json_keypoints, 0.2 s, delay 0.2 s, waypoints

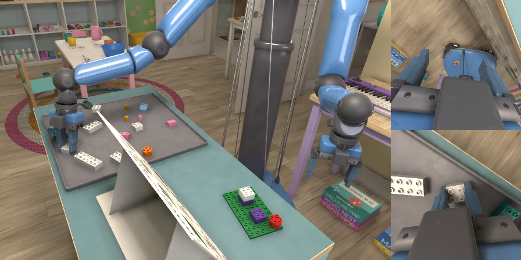R 575 -592 825, 26 0 -97, 1 -100 0, 31. L 491 227 865, 0 0 -100, 0 -100 0, 94. Base. Camera 1198 21 1394, -82 -23 -53, -29 96 4
{"right": {"points": [543.8, -592.1, 941.4, 574.3, -566.0, 825.4, 574.8, -617.5, 825.5]}, "left": {"points": [491.1, 227.3, 985.4, 491.0, 170.4, 865.4, 491.0, 284.4, 865.5]}, "base": [0.0, 0.0, 0.000]}

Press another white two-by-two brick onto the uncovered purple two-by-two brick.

{"right": {"points": [542.5, -591.4, 941.1, 573.7, -581.4, 825.2, 573.9, -601.4, 825.3]}, "left": {"points": [491.1, 227.8, 985.3, 491.1, 170.8, 865.3, 491.1, 284.8, 865.4]}, "base": [0.2, 0.2, 0.000]}
